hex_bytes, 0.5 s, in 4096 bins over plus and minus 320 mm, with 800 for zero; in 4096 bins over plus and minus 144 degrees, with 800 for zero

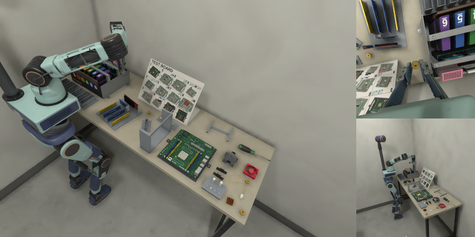R -294 807 1156, 0 100 0, -85 0 53, 25. Base. Camera 1009, 8 73 68, 99 -11 0

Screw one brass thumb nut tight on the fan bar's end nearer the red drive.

79EB2C6D9803804717E1E800800800
